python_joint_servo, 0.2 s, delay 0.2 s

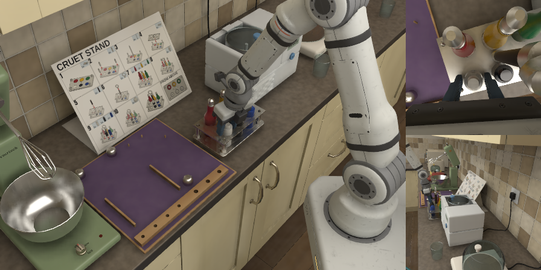R joints 44 24 128 -6 16 13, 377 -320 82, 13 -17 -98, -79 -62 0, 43. Torso joints 580. Base. Camera 449 650 1011, 0 -71 -70, -100 -1 1
arm.servo_j([0.775, 0.411, 2.237, -0.108, 0.282, 0.229])
arm.gripper.move(0.043)
torso.move(0.580)
base.move(0.000, 0.000, 0.000)

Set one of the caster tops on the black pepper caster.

arm.servo_j([0.763, 0.355, 2.229, -0.104, 0.348, 0.246])
